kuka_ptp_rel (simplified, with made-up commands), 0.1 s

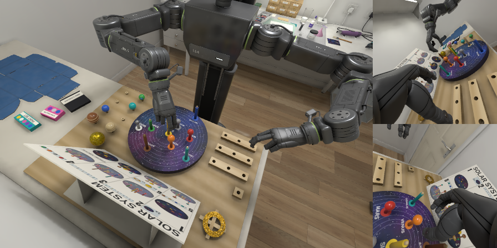R joints 89 28 -83 102 72 -64 31, 524 26 1016, 1 0 -100, 69 73 0, 39, tips 12 13 104, 20 65 106, 5 65 105, -8 34 55, -18 33 50. L joints 88 88 -90 102 139 -56 -66, 456 338 1010, 14 -29 -94, -42 84 -33, 74, tips 13 4 104, 20 -82 105, 5 -83 105, -9 -34 56, -18 -33 49. Torso joints 699. Base. Camera 847 221 1488, -57 -23 -79, -45 89 6

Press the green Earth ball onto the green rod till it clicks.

R: PTP_REL {A1 -1.16, A2 4.21, A3 0.35, A4 3.88, A5 0.77, A6 0.78, A7 -2.31}
L: PTP_REL {A1 -0.03, A2 -0.01, A3 -0.02, A4 -0.11, A5 0.09, A6 -0.04, A7 -0.13}
L: GRIP(74.0)
